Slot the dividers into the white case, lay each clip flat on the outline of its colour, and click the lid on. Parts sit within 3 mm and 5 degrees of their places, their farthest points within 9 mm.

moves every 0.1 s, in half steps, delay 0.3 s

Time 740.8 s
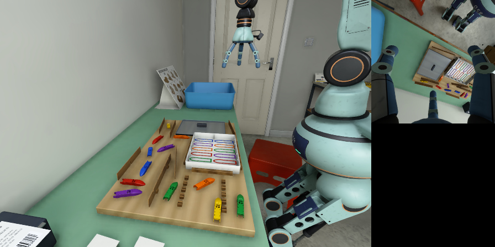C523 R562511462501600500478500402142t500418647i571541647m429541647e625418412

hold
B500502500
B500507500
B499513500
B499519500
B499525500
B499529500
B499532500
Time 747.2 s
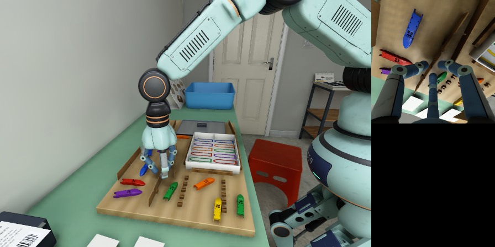C523 R480577357500600500598500482023t500480646i517510647m483510647e549464367

hold
hold
Rt500505500i496497500m504498500
hold
Ri495497500m504498500
Rt500505500i495497500m504497500
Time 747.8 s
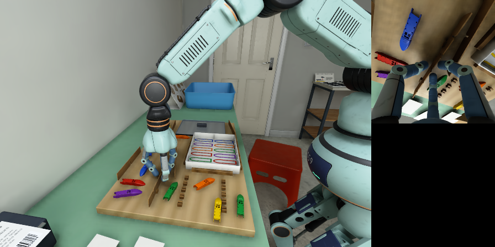C523 R480580358500600500598500483023t500480646i517510647m483510647e549465367

Rt500504500i495498500m504497500
Rt500505500i495497500m504497500
Rt500505500i495497500m505497500
Rt500505500i495497500m505498500
Rt500499500i499499499m505497500
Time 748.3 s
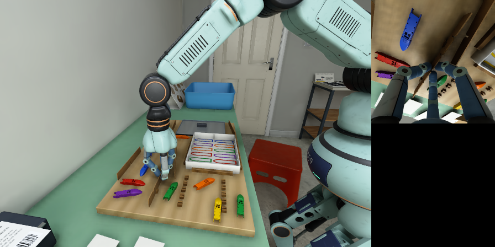C523 R480580358500600500598500483007t500489647i509505647m489506647e549465367

R500500500t500502499i496498498m503498498
Rt500513493i484490489m515491490
Rt500524485i473484478m525485478
Rt500529480i467480469m532481470
hold
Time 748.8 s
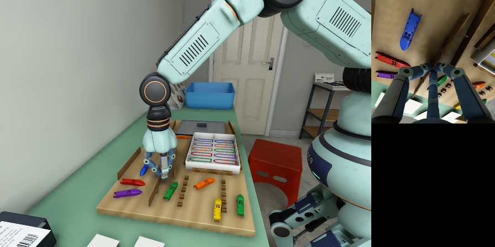C523 R480579358500600500598500483002t500490647i507504647m493504647e549465367

Rm530482472
Ri470481471m530482471
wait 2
R500478500
R501456503500504500500
R510446508500522500500
R520448515500544500500
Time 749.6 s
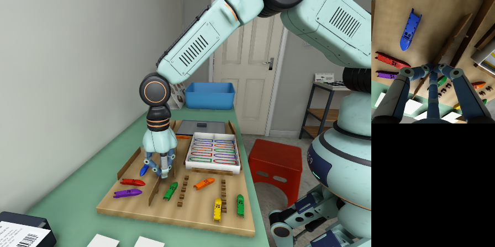C523 R480580358500600500598500483000t500492646i505504646m495504645e549465367

R526460522501562498500
R530476525499572497500
R531488526498576499500
R531492526500574500500
R533492528501576498500i470480471
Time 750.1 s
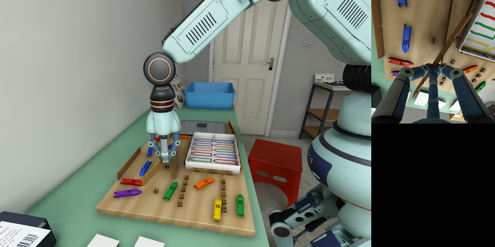C523 R484567361500600500589500454000t500492646i505504646m495504645e555456369

R533496528501576498500
R533498526501574498500
R533498526501576498500
R535498529501576498500
R533500528500574500500
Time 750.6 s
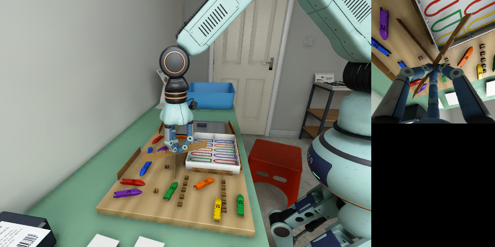C523 R493565368500600500537500407000t500492646i505504646m495504645e560449372

R533500526500576500500
R533500526500576500500i471479472
R535500527501576498500
R535502529501576498500
R533502528500574500500
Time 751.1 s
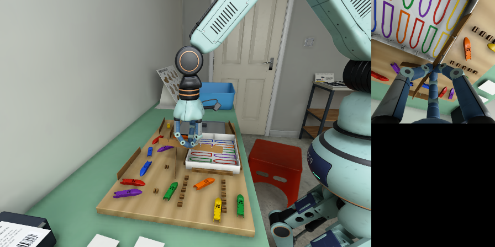C523 R503564376500600500460500408000t500492646i505504646m495504645e567442377

R533502528500576500500
R533502526501574498500
R533506526501574498500
R535508529500574500500
R536510529500572500500
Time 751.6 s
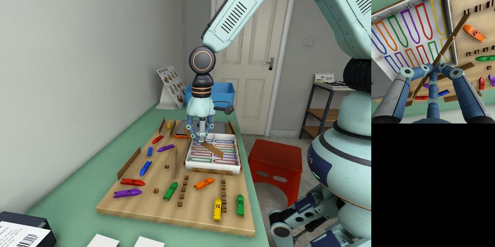C523 R512565383500600500413500452000t500492646i505503646m495504645e570439379

R533516528500552500500
R528520522500526500500
R517514512500510500500
hold
hold
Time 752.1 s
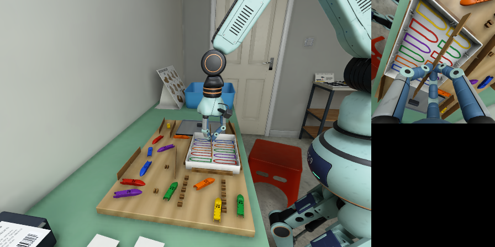C523 R522568391500600500401500515000t500492646i505503646m495504645e574437383

R500500500
hold
R500506500
R500512500498500499500
R500516500t499527480i472478472
R500518500498500499500
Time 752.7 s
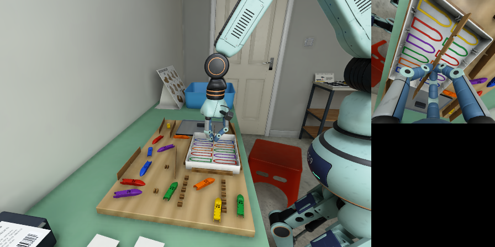C523 R523569392500600500402500517000t500492646i505503646m495504645e573438384

R500520500
R499522502
R500524500
R500524500
R500524500
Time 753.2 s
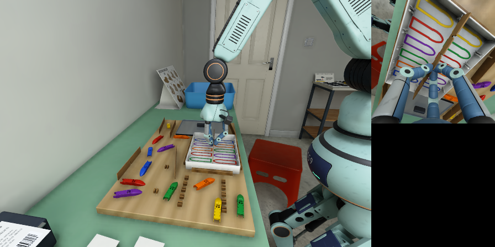C523 R523574392501600498402501517000t500492646i505503646m495504645e571440384

R500524500
R500516500
hold
hold
R500506500t499521487i477484481m524486480
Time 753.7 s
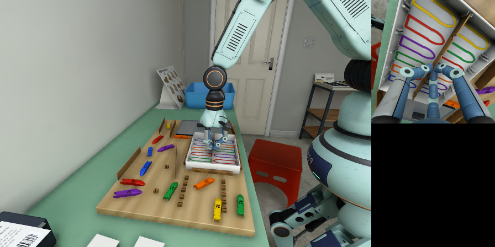C523 R523579392501600498402501517000t500492646i505503646m495504645e567443385

Rt500507496i492493495m509495495
Rt500499500i501500500m499500500
Rt500497500i503501500m497501500
Rt500496500i504502500m496502500
hold
Rt500497500i503501500
Rt500500499
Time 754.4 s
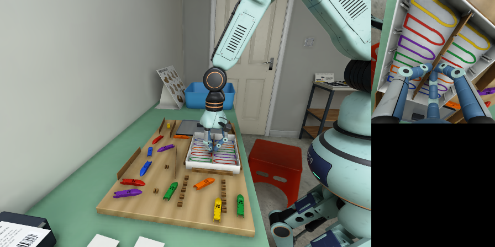C523 R523580392501600498402501517004t500489646i507505646m492505645e567443385

Rt500499500i503501500m499501500
Rm498501500
Rt500499501
Rt500499501m498501501
hold
R500496500t500494500i505503500m494503500
R502480501m495502500
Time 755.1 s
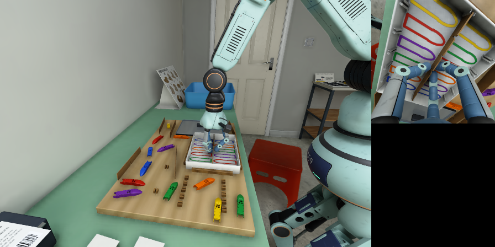C523 R523580392501600498402501517012t500486646i512507646m488507646e567444385

R506462506
R519456532500498500500
R534462560500496500500
R547474579500494500500
R553488586502494501500
R552496588503494499500
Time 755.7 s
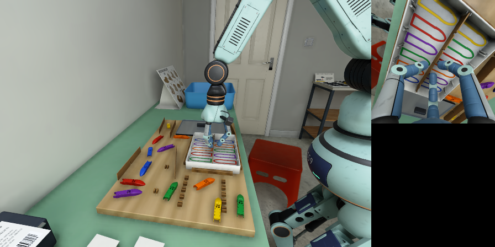C523 R526572397501600498401501516023t500480646i517510646m483510646e574438387

R552500588503492499500
R552502588502492501500
R552504588503494499500
R551510585503494499500
R545518577503494499500
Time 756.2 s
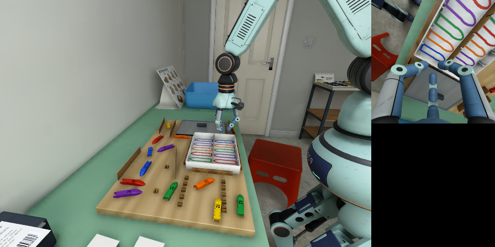C523 R539570418500600499401500511023t500480646i517510646m483510646e580435395

R535522558
R523520538
R511514518
hold
hold
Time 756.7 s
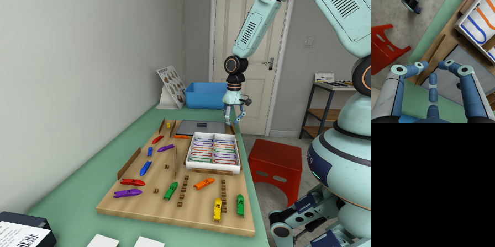C523 R552574440500600499400501505023t500480646i517510646m483510646e583438407

hold
R498510499
R498520499
R498522499500498500500
R500516500
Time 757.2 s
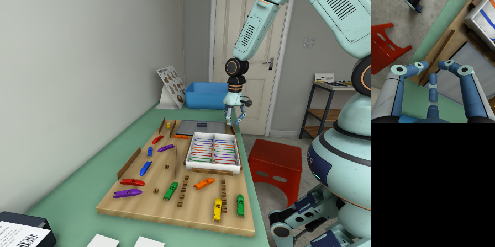C523 R552575441501600500400501505023t500480646i517510646m483510646e583439408

R500510500
hold
hold
hold
Rt500504500i496498500m504498500
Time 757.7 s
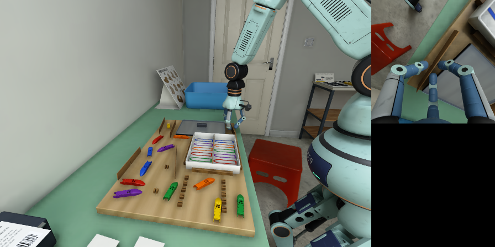C523 R552579441501600500400501505023t500480646i517510646m483510646e580441410

hold
Rt500504500m504498500
Rt500504500i496498500m504498500
Rt500504500i496498500m504498500
Rt500504500i496498500m504498500
Rt500504500i496497500m504497500
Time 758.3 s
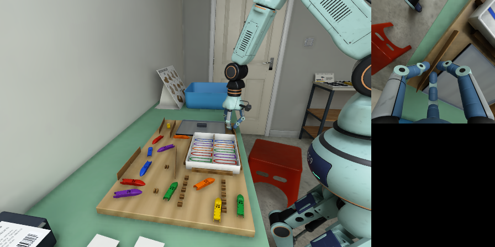C523 R552579441501600500400501505014t500485646i513508646m487507647e580441410

Rt500504500i496497500m504497500
Rt500504500i496497500m504497500
Rt500499500i495497500m501500500
Rt500505497i493496496m507496496
Rt500516491i481489486m520488486
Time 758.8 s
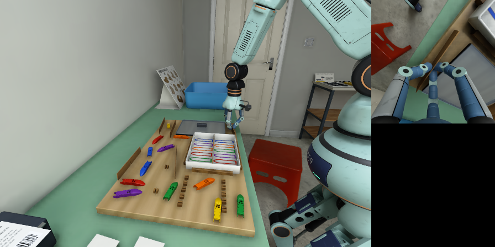C523 R552579441501600500400501505005t500489647i509505647m492505647e580441410

Rt500525484i471483473m530483474
Rt500527482i469482470m532482470
Rm531482470
hold
hold
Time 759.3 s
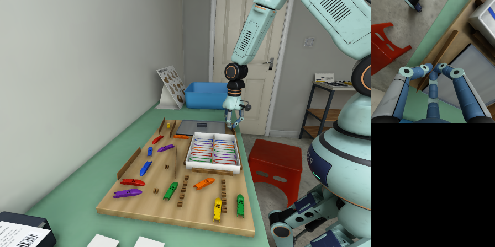C523 R552579441501600500400501505000t500492645i505503646m495504646e580441410

R500478500
R499456497500496500500
R489444483500478500500
R477444469500454500500
R464460456500436500500
R458478450500426500500
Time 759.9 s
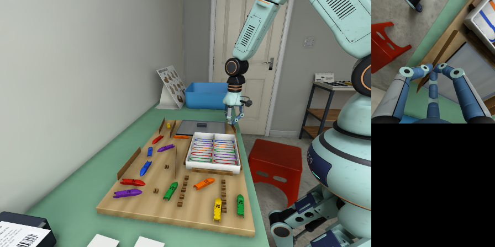C523 R552573440500600500400500501000t500492645i505503646m495504645e582439408

R455490446500424500500
R454496444498422499500
R454500442498422499500
R456504445500424500500
R456508445499426502500
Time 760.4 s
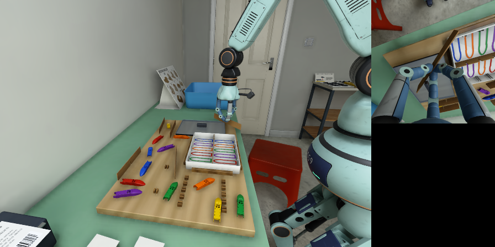C523 R540565426501600500424501435000t500492645i505503646m495504645e583434397

R456512445499428502500
R463516454500450500500
R474518466498474499500
R487512483
hold
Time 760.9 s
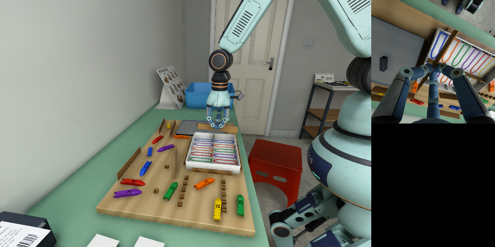C523 R529567413500600501476501403000t500492645i505503646m495504645e578436392

R500500500499500502500
hold
hold
R499504502500502500500
R501508503
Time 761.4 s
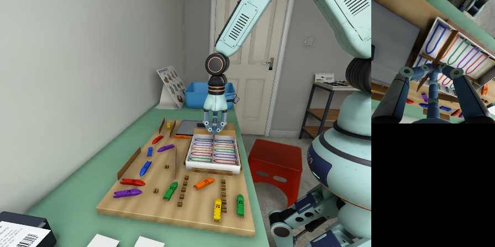C523 R527570409500600500483500401000t500492645i505503646m495504645e575438391

R502512501
R500516500
R500520500
R500518500
R500510500m530482471
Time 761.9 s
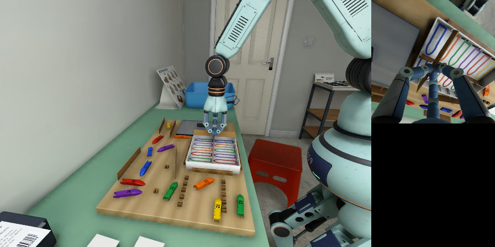C523 R527572409500600500482500402000t500492645i505503646m495504645e574439391

R500506500
hold
hold
Rt500519488i476486480m524485480
Rt500507496i491495494m509495494
Rt500499500i501500500m499500500
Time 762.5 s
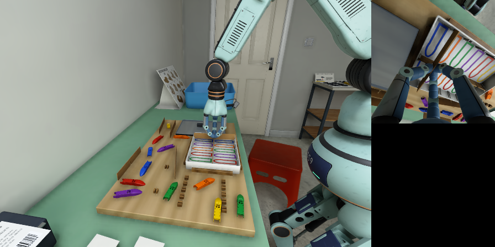C523 R527574409500600500482500402000t500492645i505503645m495504645e572440392

Rt500497500i502501500m497501500
Rt500497500i503501500m497501500
hold
hold
hold
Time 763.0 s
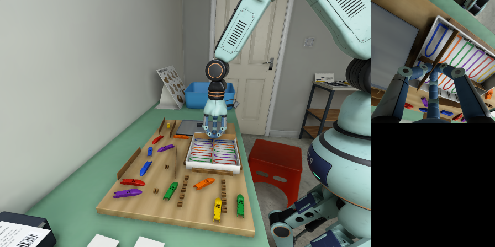C523 R527574409500600500482500402004t500489646i507505646m493505646e572440392

R500498500t500501500
R500486500
R500472500
R500468500
R500470500i502501500m498501500
R501482504505500498500t500499500
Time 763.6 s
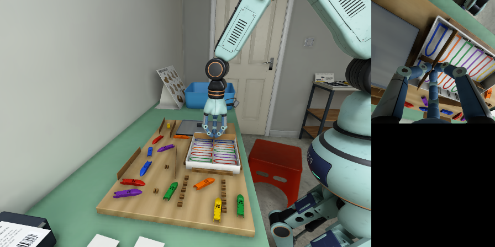C523 R527572409500600500482500402006t500489646i509505646m491506646e574439392

R501496509510500497500t500498501i503501501m497501501
R501500509511500498500
R501502509511500498500t500498501
R501508504509500499500
R499516502
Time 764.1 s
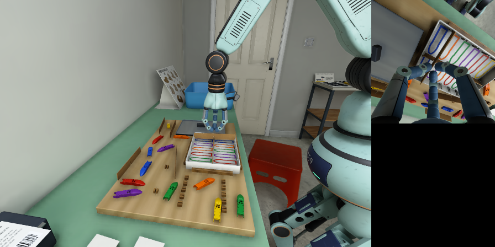C523 R527568411502600505482506402010t500487646i511506646m489507646e576437390

R500520500
R500522500
R500522500i501501500
R500524500
R502524501
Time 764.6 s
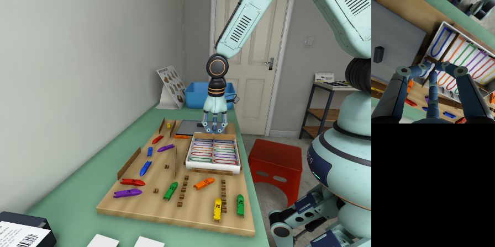C523 R527571412502600509482510402011t500486647i511506646m489506646e574438390

R502522501m497501501
R502516501i501502501
Rm497502502
Ri502503502
hold
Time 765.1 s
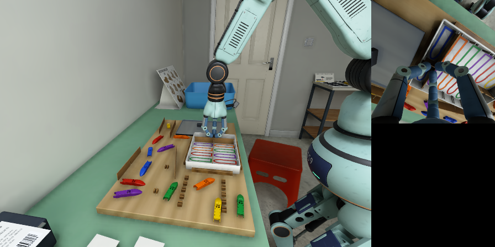C523 R527575412502600509482509402010t500486647i511506645m489506645e571441391

R501508503t500494500i508506503m491506503
R499490504501502498500i509507503m490507503
R494472506500510500500i510507503m489507503
R483468513499536502500i505503501m495503501
R474474521501562504500i500499499m501499499
R469486521500576506500i498498499m503498499
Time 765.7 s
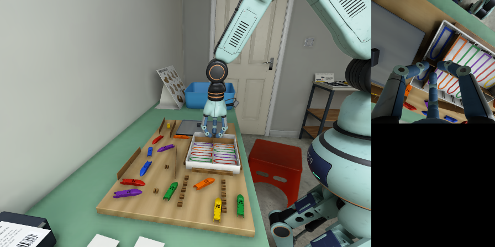C523 R527573412502600509481509402024t500481647i517510647m482510647e572440391

R473494518500580506500m503498499
R475496519500580506500i498499499
R476496519500578506500
R476498519500580506500
R475500517500580506500
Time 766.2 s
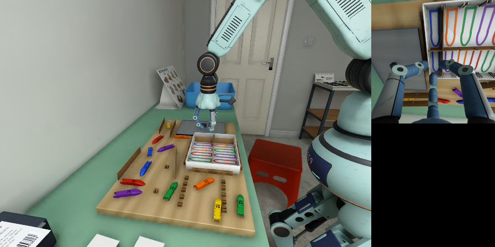C523 R520568417503600508427507432025t500480647i518511647m482510647e572441392

R475498517500580506500
R476500519500578506500
R475500519500578506500
R475500519501580504500
R477500518501580504500
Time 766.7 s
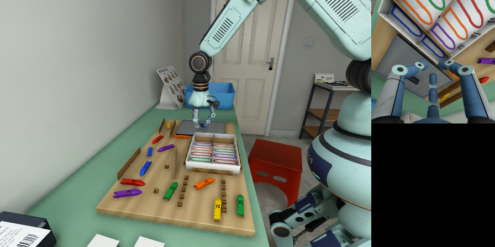C523 R513568423502600506400502507024t500480647i517510646m482510647e568445395

R477500518501580504500
R477500518499578504500
R475502519499580504500
R475500519501578504500
R475500519501578504500
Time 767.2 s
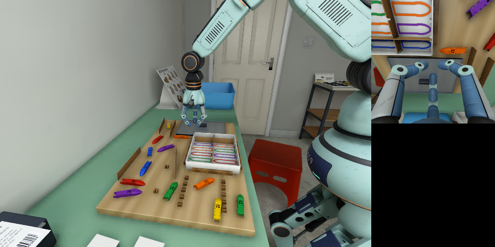C523 R506568427502600505432498573024t500480647i517510646m482510647e565449398

R477500518501578504500
R477504518501580504500
R475502517499580504500
R475504517499578502500
R476504519499578502500
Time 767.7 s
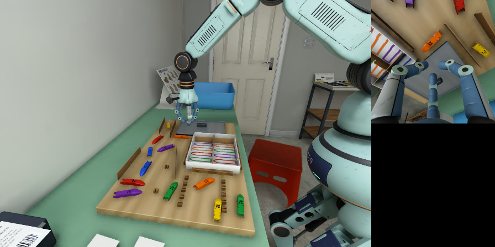C523 R499568432502600504501496600024t500480647i517510646m482510647e561454401

R477504518499578502500
R477504518499580502500
R476508519501580503500
R476510519501580503500
R477510518499580502500
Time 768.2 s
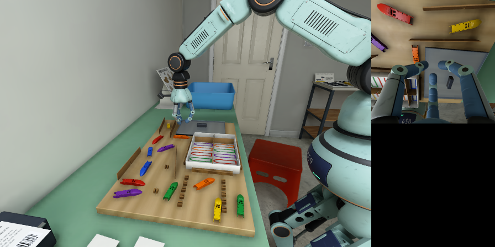C523 R493569437502600501568497573024t500480647i517510646m482510647e558461404

R477514518499578502500
R475518517499574502500
R475526517500558500500
R478530516500536500500
R486522510
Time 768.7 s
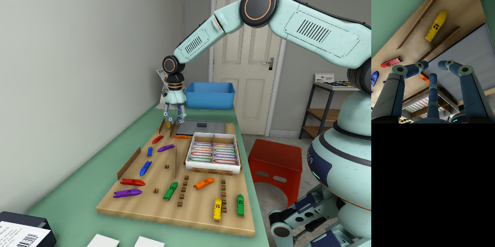C523 R487572442501600501599498514024t500480647i517510646m482510647e555468407

R495506502500504500500
R500498500
hold
R500502500
R500512500501500503500
